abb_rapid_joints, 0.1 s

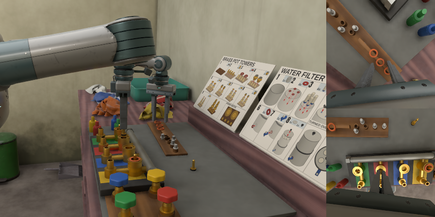R joints 104 21 -100 112 -80 81 -79, 517 -31 947, 0 0 -100, -21 -98 0, 7. L joints 94 30 -101 73 96 -83 94, 732 230 884, 0 0 -100, -79 62 0, 49. Torso joints 649. Base. Camera 344 -1045 1277, 29 92 -25, 96 -29 4
T_ROB_R: MoveAbsJ [103.7,21.1,-100.0,111.7,-80.2,80.8,-79.3], vmax, fine, tool0;
T_ROB_R: g_MoveTo 7.0;
T_ROB_L: MoveAbsJ [94.1,30.3,-100.9,72.8,95.9,-82.5,93.7], vmax, fine, tool0;
T_ROB_L: g_MoveTo 48.6;
Set_torso [649.3];
Set_base [0.0,0.0,0.0];

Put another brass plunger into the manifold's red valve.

T_ROB_R: MoveAbsJ [103.4,21.1,-100.1,111.8,-80.5,80.6,-79.3], vmax, fine, tool0;
T_ROB_R: g_MoveTo 0.0;
T_ROB_L: MoveAbsJ [93.8,30.2,-101.0,73.0,95.6,-82.2,94.0], vmax, fine, tool0;
Set_base [0.1,0.0,0.0];
